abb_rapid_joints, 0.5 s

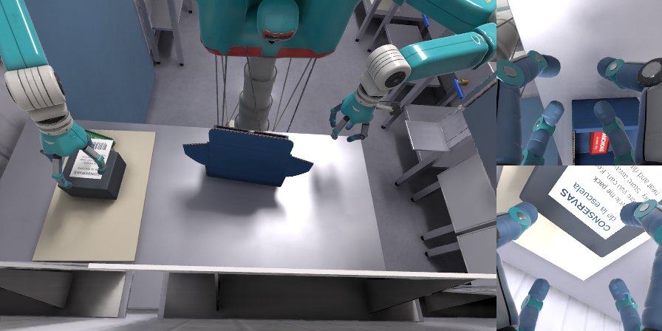R joints 89 88 -103 98 95 -57 -52, 484 -484 1037, 24 -4 -97, 20 98 0, 85, tips 0 -49 123, 49 0 123, 0 49 123, -49 0 123. L joints 79 59 -76 123 -94 79 116, 385 175 1035, 7 -7 -99, 81 58 2, 44, tips 0 28 123, 29 0 123, 0 -29 123, -28 0 123. Torso joints 532. Base. Camera 790 -158 1649, -44 10 -89, 6 99 8
T_ROB_R: MoveAbsJ [88.5,88.2,-102.5,98.0,94.5,-57.1,-51.6], vmax, fine, tool0;
T_ROB_R: g_MoveTo 85.1;
T_ROB_R: Set_thumb [0.0,-49.3,122.7];
T_ROB_R: Set_index [48.9,0.0,122.9];
T_ROB_R: Set_middle [0.0,49.1,122.9];
T_ROB_R: Set_ring [-49.2,0.0,122.9];
T_ROB_L: MoveAbsJ [79.2,58.8,-75.5,122.8,-93.8,78.6,116.2], vmax, fine, tool0;
T_ROB_L: g_MoveTo 43.6;
T_ROB_L: Set_thumb [0.0,28.3,122.7];
T_ROB_L: Set_index [29.0,0.0,123.2];
T_ROB_L: Set_middle [0.0,-28.7,123.4];
T_ROB_L: Set_ring [-27.9,0.0,122.9];
Set_torso [532.2];
Set_base [0.0,0.0,0.0];

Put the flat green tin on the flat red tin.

T_ROB_R: MoveAbsJ [88.6,88.2,-102.5,98.2,94.4,-57.1,-51.4], vmax, fine, tool0;
T_ROB_R: g_MoveTo 116.4;
T_ROB_R: Set_thumb [0.0,-67.1,123.1];
T_ROB_R: Set_index [21.2,0.0,120.7];
T_ROB_R: Set_middle [0.0,64.3,123.2];
T_ROB_R: Set_ring [-21.5,0.0,120.7];
T_ROB_L: g_MoveTo 43.9;
T_ROB_L: Set_index [29.5,0.0,123.8];
T_ROB_L: Set_middle [0.0,-28.6,123.4];
T_ROB_L: Set_ring [-28.8,0.0,123.1];
